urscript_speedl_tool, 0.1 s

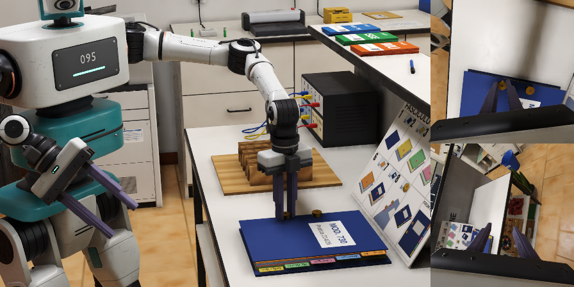R -206 572 1239, 74 65 -19, -67 73 -11, 60. L 143 739 1597, 0 100 0, 89 0 45, 22. Base. Camera 786, -1 33 95, 100 4 0

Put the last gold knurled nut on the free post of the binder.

speedl(in_tool([0.000, 0.000, 0.000, 0.00, 0.00, 0.00]), a=5) # right
rq_move(134) # right
speedl(in_tool([0.000, 0.000, 0.000, 0.00, 0.00, -0.17]), a=5) # left
rq_move(183) # left
set_base([0.000, 0.000, 0.00])
